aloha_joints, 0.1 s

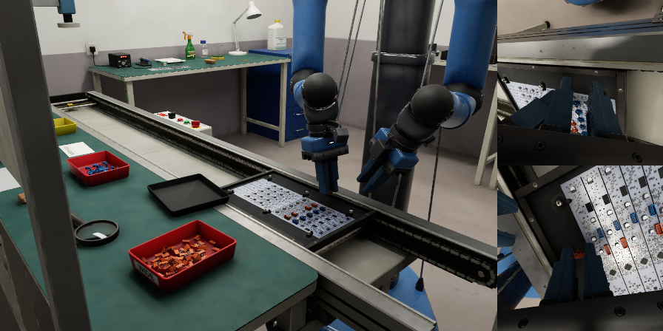R joints -36 2 104 8 -97 153, 381 45 825, 3 20 -98, 91 -41 -5, 13. L joints 3 -13 118 30 -106 -25, 345 122 847, -2 -49 -87, 50 75 -43, 21. Torso joints 692. Base. Camera 1154 443 1215, -72 -59 -37, -64 77 0
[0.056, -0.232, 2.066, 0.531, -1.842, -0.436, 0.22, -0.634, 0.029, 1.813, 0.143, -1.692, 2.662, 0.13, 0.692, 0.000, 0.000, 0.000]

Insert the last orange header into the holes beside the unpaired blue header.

[-0.025, -0.187, 1.998, 0.572, -1.800, 0.087, 0.22, -0.452, -0.097, 1.915, 0.326, -1.569, 2.420, 0.00, 0.692, 0.000, 0.000, 0.000]
